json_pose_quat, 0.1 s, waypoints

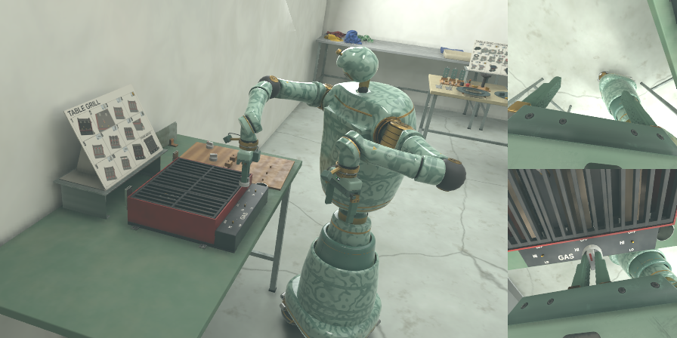R 543 28 174, 0 0 -100, -60 -80 0, 11. L 385 401 234, 1 0 -100, 1 -100 0, 110. Base. Camera 1174 1433 925, -39 -82 -42, -92 38 10
{"right": {"position": [0.543, 0.028, 0.174], "rotation": [0.001, -0.949, 0.316, 0.000], "gripper": 0.011}, "left": {"position": [0.385, 0.401, 0.234], "rotation": [0.002, -1.000, -0.004, -0.003], "gripper": 0.110}, "base": [0.000, 0.000, 0.000]}

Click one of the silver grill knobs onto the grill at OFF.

{"right": {"position": [0.543, 0.058, 0.120], "rotation": [0.005, -0.940, 0.341, -0.001], "gripper": 0.000}, "left": {"position": [0.385, 0.400, 0.234]}}
